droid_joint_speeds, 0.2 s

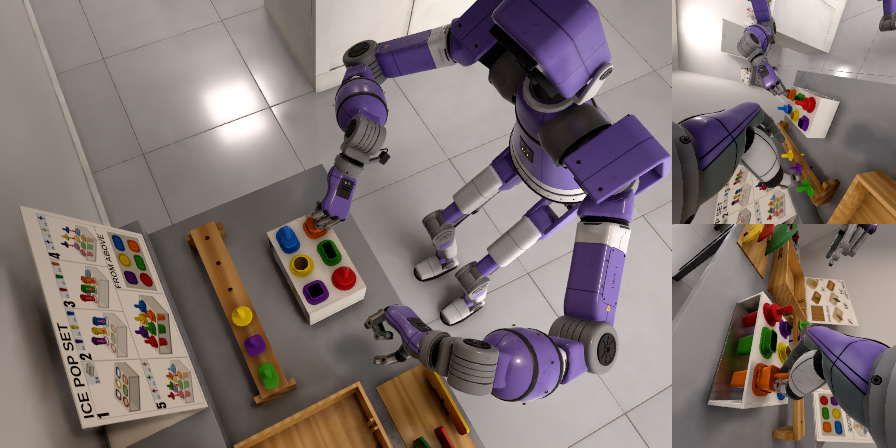R joints 73 38 -52 120 34 -70 -10, 540 -74 129, 52 -22 -83, 44 89 4, 2, tips 16 36 124, 16 60 125, 7 45 63, -11 43 56. L joints 81 50 -25 88 97 -84 -92, 581 248 243, 60 -15 -79, 24 97 0, 32, tips 15 -14 124, 15 -80 126, 7 -43 74, -10 -40 66. Torso joints 424. Base. Camera 788 426 1234, -23 -38 -90, -89 45 3

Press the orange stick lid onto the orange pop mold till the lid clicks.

[0.00, 0.00, 0.00, 0.01, 0.00, 0.00, 0.00, 1.00, 0.000, 0.000, 0.000, 0.000, 0.000, 0.000, 0.000, 0.000, 0.000, 0.000, 0.000, 0.000, 0.00, 0.00, 0.00, 0.01, 0.00, 0.00, 0.00, 0.66, 0.000, 0.000, 0.000, 0.000, 0.000, 0.000, 0.000, 0.000, 0.000, 0.000, 0.000, 0.000, 0.000, 0.000, 0.000, 0.00]
